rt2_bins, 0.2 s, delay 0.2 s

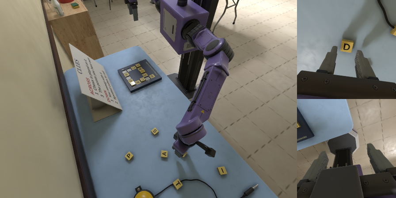R 338 -118 247, 0 0 -100, 0 -100 0, 94. L 397 736 40, 0 -1 -100, 91 41 -1, 43. Base. Camera 568 882 673, -16 -58 -80, -94 34 -5

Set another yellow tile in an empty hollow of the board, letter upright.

0 128 128 128 128 128 128 0 128 128 128 128 128 128 139 128 128 128
